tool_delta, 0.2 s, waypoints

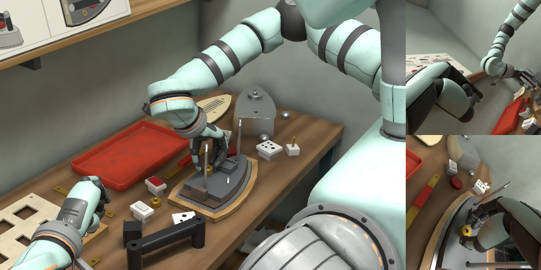R 24 594 944, 0 100 0, 81 0 59, 22, tips 12 22 104, 20 57 105, 5 57 105. L -134 484 664, 18 53 83, -12 85 -51, 0, tips 18 -37 67, 15 -39 104, 5 -37 62. Base. Camera 650, 1 49 87, 100 -3 0

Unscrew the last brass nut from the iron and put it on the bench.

R500499500500500556501t500500500i500500500m500500500 L500500500499500500500t500500500i500499501m500500500
